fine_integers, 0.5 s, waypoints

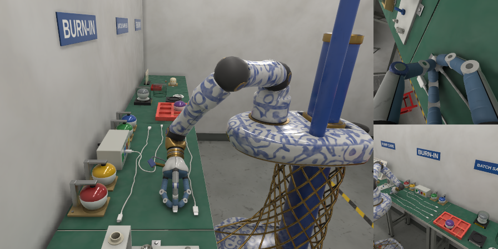R 432 307 16, -1 82 -57, -1 -57 -82, 8, tips 0 -8 143, 14 2 146, -13 2 146. Base. Camera 441 946 535, -5 -93 -37, -100 4 4
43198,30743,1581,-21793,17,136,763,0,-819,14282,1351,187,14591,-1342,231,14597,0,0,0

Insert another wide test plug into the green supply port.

43153,30820,4762,-21831,51,210,0,0,-456,14164,-339,-201,13800,346,-154,13805,-3,11,-1
